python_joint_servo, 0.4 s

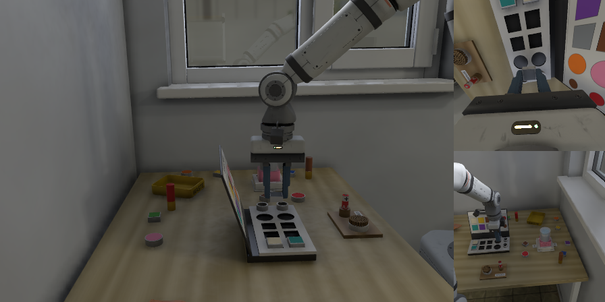R joints 11 13 119 0 48 -103, 482 -80 75, 1 -1 -100, 100 5 1, 27. Torso joints 324. Base. Camera 507 719 377, 10 -96 -25, -100 -9 -2
arm.servo_j([0.184, 0.225, 2.072, -0.006, 0.837, -1.802])
arm.gripper.move(0.027)
torso.move(0.324)
base.move(0.000, 0.000, 0.000)

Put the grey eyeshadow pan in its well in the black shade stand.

arm.servo_j([0.070, 0.196, 2.176, 0.001, 0.771, -1.766])
arm.gripper.move(0.023)
base.move(0.000, 0.000, -0.001)
